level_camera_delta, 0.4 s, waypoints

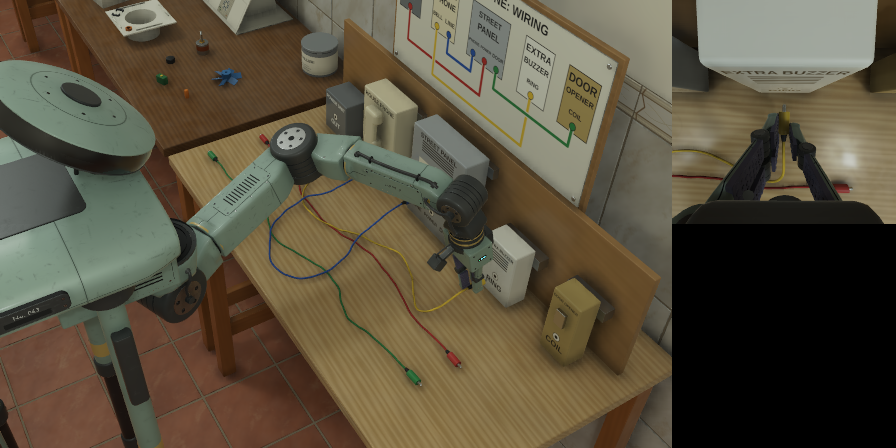R 278 1167 1094, 21 97 13, 51 0 -86, 13. Base. Camera 1236, 0 68 73, 100 -1 0

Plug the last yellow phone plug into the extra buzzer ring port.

R513501507500500500487 B500500500
